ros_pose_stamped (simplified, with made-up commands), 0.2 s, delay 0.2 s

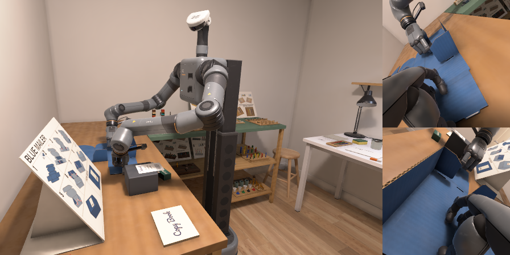R 507 -127 0, 1 -2 -100, 10 99 -2, 25, tips 17 17 107, 26 74 107, 6 44 74, -13 40 66. L 490 164 2, 0 -8 -100, -9 99 -8, 30, tips 17 -14 108, 27 -77 109, 6 -44 75, -13 -41 67. Base. Camera 551 1111 452, -37 -89 -25, -93 37 4
right_pose: {position: {x: 0.5071, y: -0.1274, z: 0.0003}, orientation: {x: 0.052, y: 0.999, z: -0.009, w: 0.005}}
right_gripper: {position: 0.0249}
right_thumb: {thumb_x: 0.0171, thumb_y: 0.0175, thumb_z: 0.1067}
right_index: {index_x: 0.0265, index_y: 0.0738, index_z: 0.1068}
right_middle: {middle_x: 0.0056, middle_y: 0.0439, middle_z: 0.0740}
right_ring: {ring_x: -0.0131, ring_y: 0.0400, ring_z: 0.0655}
left_pose: {position: {x: 0.4897, y: 0.1635, z: 0.0022}, orientation: {x: -0.047, y: 0.998, z: -0.040, w: 0.000}}
left_gripper: {position: 0.0297}
left_thumb: {thumb_x: 0.0173, thumb_y: -0.0143, thumb_z: 0.1082}
left_index: {index_x: 0.0267, index_y: -0.0772, index_z: 0.1091}
left_middle: {middle_x: 0.0056, middle_y: -0.0438, middle_z: 0.0749}
left_ring: {ring_x: -0.0131, ring_y: -0.0405, ring_z: 0.0668}
base: {forward: 0.0000, left: 0.0000, turn_left: 0.000}

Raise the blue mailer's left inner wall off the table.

right_pose: {position: {x: 0.5049, y: -0.1268, z: -0.0178}, orientation: {x: 0.053, y: 0.999, z: -0.002, w: -0.001}}
right_gripper: {position: 0.0280}
right_thumb: {thumb_x: 0.0172, thumb_y: 0.0163, thumb_z: 0.1074}
right_index: {index_x: 0.0265, index_y: 0.0768, index_z: 0.1088}
right_middle: {middle_x: 0.0056, middle_y: 0.0440, middle_z: 0.0732}
right_ring: {ring_x: -0.0132, ring_y: 0.0404, ring_z: 0.0650}
left_pose: {position: {x: 0.4921, y: 0.1529, z: 0.0207}, orientation: {x: -0.046, y: 0.997, z: -0.059, w: 0.000}}
left_gripper: {position: 0.0155}
left_thumb: {thumb_x: 0.0174, thumb_y: -0.0182, thumb_z: 0.1072}
left_index: {index_x: 0.0271, index_y: -0.0778, index_z: 0.1093}
left_middle: {middle_x: 0.0056, middle_y: -0.0434, middle_z: 0.0745}
left_ring: {ring_x: -0.0132, ring_y: -0.0407, ring_z: 0.0664}
